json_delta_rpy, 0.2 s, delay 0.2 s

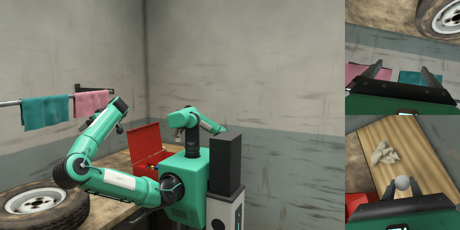R 472 -556 168, 49 -13 -86, -25 -97 1, 39. L 455 260 385, 87 0 -50, -1 100 0, 110. Base. Camera -547 1106 656, 53 -83 -17, -84 -54 -2

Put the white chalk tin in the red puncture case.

{"right": {"position": {"x": -15.8, "y": 41.0, "z": 0.8}, "rotation": {"roll": -0.2, "pitch": -0.1, "yaw": 3.0}, "grip": 0.33}, "left": {"position": {"x": 0.3, "y": 0.2, "z": -0.2}}}
